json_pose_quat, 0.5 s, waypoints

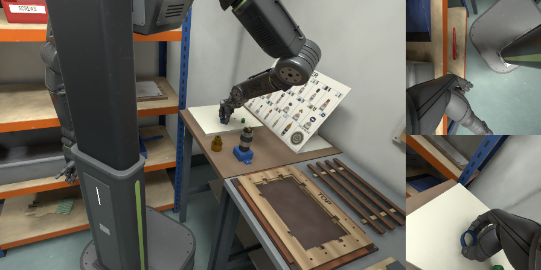R 389 -162 829, -1 0 -100, 68 73 -1, 30, tips 13 17 104, 20 59 105, 5 60 105, -8 34 52, -17 33 47. L -111 273 625, -81 -5 -58, -56 -18 81, 81, tips 13 10 103, 18 -89 104, 3 -90 105, -11 -90 102, -24 -88 86. Base. Camera -521 -512 1375, 75 37 -55, 49 -87 9
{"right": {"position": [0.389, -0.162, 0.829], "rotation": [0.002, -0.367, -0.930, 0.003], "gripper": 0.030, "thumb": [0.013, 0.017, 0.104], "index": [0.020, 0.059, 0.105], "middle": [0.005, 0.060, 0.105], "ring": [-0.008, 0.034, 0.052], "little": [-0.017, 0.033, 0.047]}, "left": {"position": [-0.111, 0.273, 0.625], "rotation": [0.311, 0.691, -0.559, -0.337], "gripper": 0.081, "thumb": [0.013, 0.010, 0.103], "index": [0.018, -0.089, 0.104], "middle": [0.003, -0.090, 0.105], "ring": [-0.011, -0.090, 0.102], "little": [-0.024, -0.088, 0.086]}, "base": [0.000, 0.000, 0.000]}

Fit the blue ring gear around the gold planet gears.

{"right": {"position": [0.368, -0.183, 0.894], "rotation": [0.001, -0.297, -0.955, 0.003], "gripper": 0.015, "thumb": [0.014, 0.029, 0.102], "index": [0.019, 0.053, 0.104], "middle": [0.005, 0.054, 0.103], "ring": [-0.008, 0.034, 0.050], "little": [-0.017, 0.034, 0.044]}}
